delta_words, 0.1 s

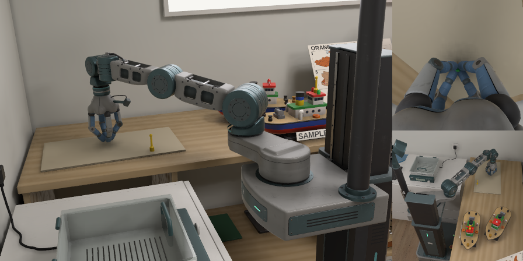R -347 520 1491, 0 100 0, -90 0 -44, 8, tips 0 -13 157, 14 0 157, 0 14 157, -13 0 157. Base. Camera 557, -1 32 95, 100 4 0

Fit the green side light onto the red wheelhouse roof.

R up 4 close 8t500506497i489500494m500490495r510500495 B500500500
